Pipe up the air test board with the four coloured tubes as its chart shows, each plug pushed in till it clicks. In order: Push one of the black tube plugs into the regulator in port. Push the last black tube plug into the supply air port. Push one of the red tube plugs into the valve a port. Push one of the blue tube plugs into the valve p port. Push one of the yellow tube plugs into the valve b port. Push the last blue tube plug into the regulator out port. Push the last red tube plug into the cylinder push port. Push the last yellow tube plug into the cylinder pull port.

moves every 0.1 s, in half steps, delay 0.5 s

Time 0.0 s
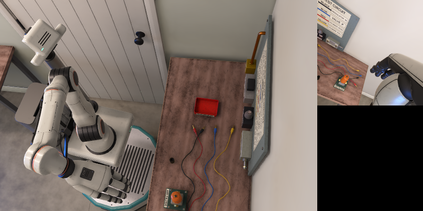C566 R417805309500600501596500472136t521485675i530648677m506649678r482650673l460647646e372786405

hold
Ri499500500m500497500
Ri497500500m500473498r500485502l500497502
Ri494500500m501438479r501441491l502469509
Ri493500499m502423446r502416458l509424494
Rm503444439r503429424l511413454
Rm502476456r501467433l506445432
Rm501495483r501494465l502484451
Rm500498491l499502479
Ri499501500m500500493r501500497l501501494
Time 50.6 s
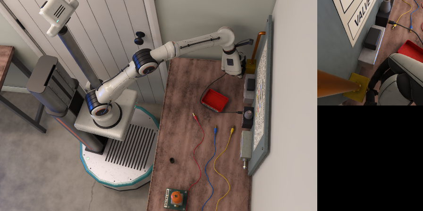C566 R570916481546580538485549414000t523552654i526579657m509565589r485561579l469560572e445834450

R493496499
Rt499514493i503485491r500501499
hold
Rt500516491i504483489
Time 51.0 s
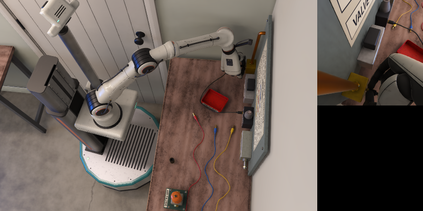C566 R569917481546580538485549414000t524552654i526579657m509565589r485561579l469560572e444833450

Rt500517490i504481487
hold
Ri504481488
Rt499517491
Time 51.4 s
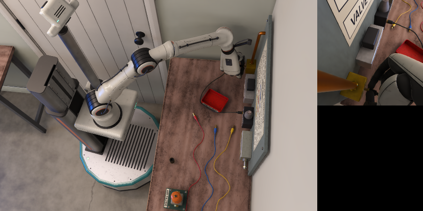C566 R568917481546580538485549414000t523552654i526579657m509565589r485562579l469560572e444833450

hold
R499496498
R504496498
R508496498
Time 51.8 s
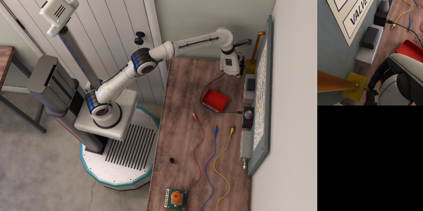C566 R568917481546580538485549414000t522552654i527579657m509565589r486562579l469560572e444833450

hold
hold
hold
hold
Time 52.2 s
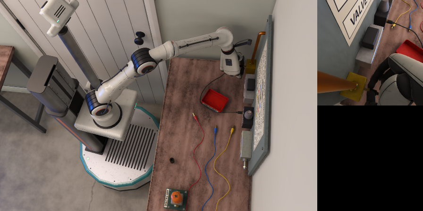C566 R568917481546580538485550414000t521552654i527579657m509565589r486562579l469560572e444833450

Rt500510495i502488493
Rt500502499i500498499l500500501
Rt500499500i500501500l500500501
Rt500498500i500502500l501500500
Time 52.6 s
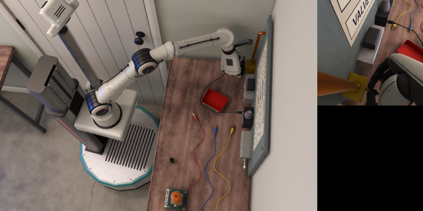C566 R569917481546580538485550414000t520552654i526579657m509565589r486562579l469560572e445834450

Rt500497500i500502500l501500500
Rt500497500i500502500
Rt501496500i499506499m500499505r500498503l501498503
Rt503498500m500497510r500499505l500498504
Rt503499501i499503500m500497511r500497510l501497508
Rt503500501m499499510r500499506l501499505
R493498499i500499500m499500506r500500505l501500502
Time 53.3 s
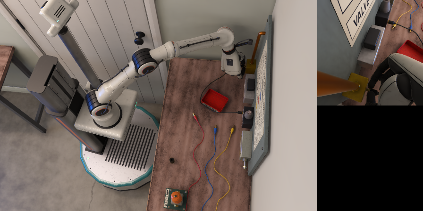C566 R570916481546580538485550414002t520550654i526582657m509565589r486562579l469560572e445834450

R482500501r500500503l501500502
R473500501501498497500m500500502l500500502
R469500501r500500503
R472500499500498500500m500501502r500499502l500500502
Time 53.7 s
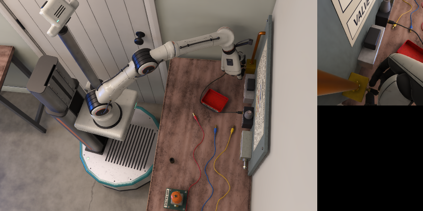C566 R570917481546580538485549414005t523547654i525587657m509561599r486559586l469557578e445834450

Rr500499502l501500502
R496498500500500500500l501500502
R497498499r500499501l501499502
Rr500499501
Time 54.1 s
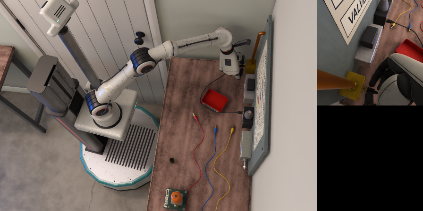C566 R566917482547579539487550414005t524547655i525587657m509561604r486559590l469557581e441829449

hold
hold
hold
R499496498
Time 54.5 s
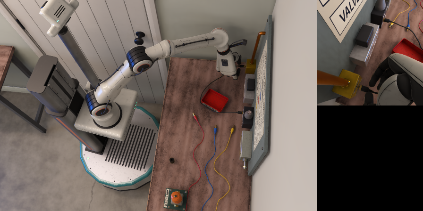C566 R564918482546579539487550414005t524547655i525587657m509562605r486558593l470556583e440828449

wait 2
Rt500501500i500498500
Rt500505500i500495500
hold
Rt500504500i500495500
Rt500498500i501495500
